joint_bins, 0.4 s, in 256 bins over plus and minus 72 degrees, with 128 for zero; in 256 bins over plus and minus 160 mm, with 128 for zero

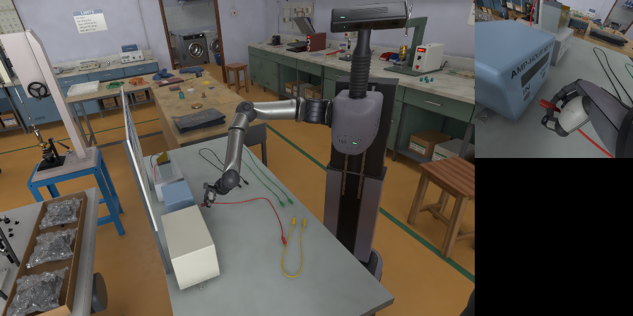R joints 107 60 34 88 61 73 1, 483 -473 857, 47 -26 -84, -62 -78 -10, 3, tips 15 27 91, 16 47 92, 5 38 52, -8 37 47. Torso joints 793. Base. Camera 1168 213 1606, -71 -51 -49, -54 84 -10

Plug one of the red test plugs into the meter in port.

125 124 130 120 134 127 126 0 128 128 128 128 128 128 128 128 128 128 128 128 128 128 128 128
